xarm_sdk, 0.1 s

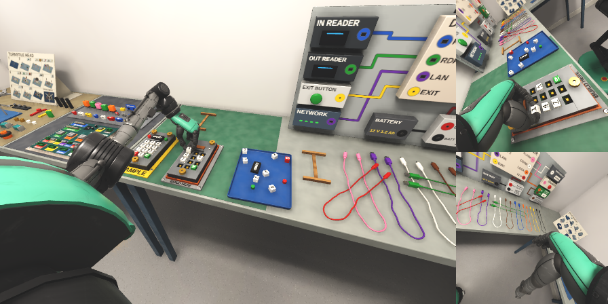R 289 -398 363, -1 1 -100, 94 -34 -1, 96, tips 15 -12 123, 21 106 124, 4 106 125, -13 107 122, -28 104 102. L 488 493 55, -13 3 -99, -40 91 8, 5, tips 15 -32 124, 17 -60 126, 7 -45 62, -10 -42 56, -22 -42 51. Base. Camera 97 47 505, 64 43 -64, 54 -84 -3
right.set_servo_cartesian([288.7, -397.7, 362.5, -179.4, -0.2, 70.4])
right.set_gripper_position(850)
right.move_thumb(15.0, -12.0, 123.1)
right.move_index(21.1, 105.7, 124.2)
right.move_middle(4.0, 106.3, 125.3)
right.move_ring(-12.5, 106.7, 121.6)
right.move_little(-28.1, 104.4, 102.2)
left.set_servo_cartesian([488.4, 493.1, 55.2, 175.4, -6.1, -155.8])
left.set_gripper_position(48)
left.move_thumb(15.5, -32.2, 124.1)
left.move_index(16.6, -60.4, 125.9)
left.move_middle(6.6, -44.9, 62.4)
left.move_ring(-9.9, -42.0, 56.2)
left.move_little(-21.7, -41.6, 51.1)
base.move(0.0, 0.0, 0.0)

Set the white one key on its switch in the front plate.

right.set_servo_cartesian([288.7, -398.0, 362.4, -179.4, -0.2, 70.3])
left.set_servo_cartesian([489.0, 492.1, 51.4, 175.3, -6.1, -155.8])
left.set_gripper_position(0)
left.move_thumb(17.7, -46.3, 120.0)
left.move_index(18.4, -45.7, 121.0)
left.move_middle(6.6, -45.1, 63.2)
left.move_ring(-10.0, -42.2, 56.0)
left.move_little(-21.3, -41.3, 51.4)
